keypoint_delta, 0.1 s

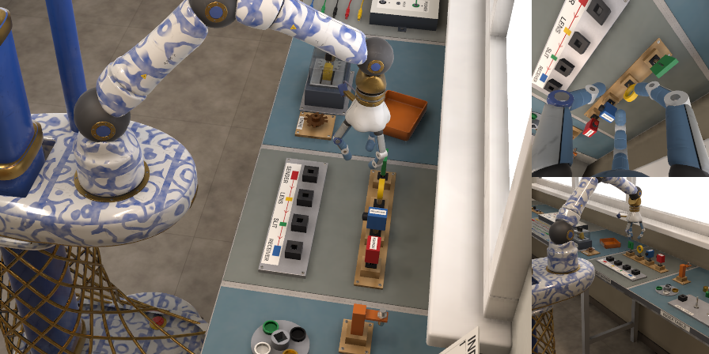R 209 1248 1416, -1 100 -1, 100 1 3, 47, tips 0 -32 147, 27 16 147, -27 16 147. Base. Camera 1404, 0 68 73, 100 0 0

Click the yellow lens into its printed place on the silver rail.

R526515487497501509505500493t500500500i501501500m499501500 B500500500
